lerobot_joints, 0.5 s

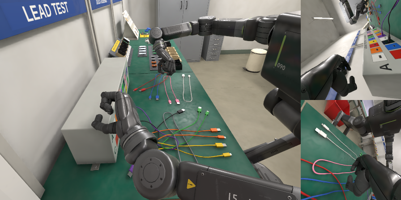R joints 89 61 -89 76 132 -92 -142, 470 -321 55, 26 37 -89, -82 57 0, 6, tips 17 32 107, 18 62 108, 6 43 74, -10 40 66, -21 39 60. L joints 87 46 -94 73 30 36 -10, 693 150 194, 91 -40 -13, 32 86 -41, 9, tips 18 -30 107, 18 -64 108, 6 -44 74, -10 -41 66, -21 -39 59. Torso joints 221. Base. Camera 569 463 431, -2 -83 -56, -100 4 -2
{"right_j1.pos": 88.9, "right_j2.pos": 60.9, "right_j3.pos": -89.4, "right_j4.pos": 75.8, "right_j5.pos": 131.7, "right_j6.pos": -91.8, "right_j7.pos": -141.5, "right_grip.pos": 6, "right_thumb_x.pos": 17.3, "right_thumb_y.pos": 32.3, "right_thumb_z.pos": 106.6, "right_index_x.pos": 17.8, "right_index_y.pos": 62.5, "right_index_z.pos": 107.9, "right_middle_x.pos": 5.9, "right_middle_y.pos": 43.3, "right_middle_z.pos": 73.8, "right_ring_x.pos": -9.8, "right_ring_y.pos": 40.5, "right_ring_z.pos": 65.8, "right_little_x.pos": -21.5, "right_little_y.pos": 38.8, "right_little_z.pos": 59.9, "left_j1.pos": 86.7, "left_j2.pos": 45.7, "left_j3.pos": -93.6, "left_j4.pos": 73.0, "left_j5.pos": 29.9, "left_j6.pos": 35.5, "left_j7.pos": -10.4, "left_grip.pos": 10, "left_thumb_x.pos": 17.7, "left_thumb_y.pos": -29.6, "left_thumb_z.pos": 106.5, "left_index_x.pos": 17.6, "left_index_y.pos": -64.4, "left_index_z.pos": 107.7, "left_middle_x.pos": 6.0, "left_middle_y.pos": -43.7, "left_middle_z.pos": 74.0, "left_ring_x.pos": -9.6, "left_ring_y.pos": -40.5, "left_ring_z.pos": 65.7, "left_little_x.pos": -21.5, "left_little_y.pos": -38.9, "left_little_z.pos": 59.2, "t1.pos": 221.0, "forward.pos": 0.0, "left.pos": 0.0, "turn_left.pos": 0.0}

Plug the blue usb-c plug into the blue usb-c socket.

{"right_j1.pos": 91.6, "right_j2.pos": 34.8, "right_j3.pos": -91.6, "right_j4.pos": 52.5, "right_j5.pos": 129.1, "right_j6.pos": -102.2, "right_j7.pos": -149.6, "right_grip.pos": 6, "right_thumb_x.pos": 17.2, "right_thumb_y.pos": 32.3, "right_thumb_z.pos": 106.6, "right_index_x.pos": 17.7, "right_index_y.pos": 62.8, "right_index_z.pos": 107.9, "right_middle_x.pos": 5.8, "right_middle_y.pos": 43.3, "right_middle_z.pos": 74.0, "right_ring_x.pos": -9.9, "right_ring_y.pos": 40.6, "right_ring_z.pos": 65.6, "right_little_x.pos": -21.3, "right_little_y.pos": 38.8, "right_little_z.pos": 60.0, "left_j1.pos": 86.9, "left_j2.pos": 46.0, "left_j3.pos": -93.5, "left_j4.pos": 73.5, "left_j5.pos": 29.9, "left_j6.pos": 35.3, "left_j7.pos": -10.4, "left_grip.pos": 10, "left_thumb_x.pos": 17.7, "left_thumb_y.pos": -30.2, "left_thumb_z.pos": 106.1, "left_index_x.pos": 17.5, "left_index_y.pos": -63.5, "left_index_z.pos": 107.2, "left_middle_x.pos": 5.7, "left_middle_y.pos": -44.0, "left_middle_z.pos": 74.2, "left_ring_x.pos": -9.7, "left_ring_y.pos": -40.6, "left_ring_z.pos": 65.2, "left_little_x.pos": -21.3, "left_little_y.pos": -38.8, "left_little_z.pos": 59.1, "t1.pos": 220.3, "forward.pos": 0.1, "left.pos": 0.0, "turn_left.pos": 0.0}
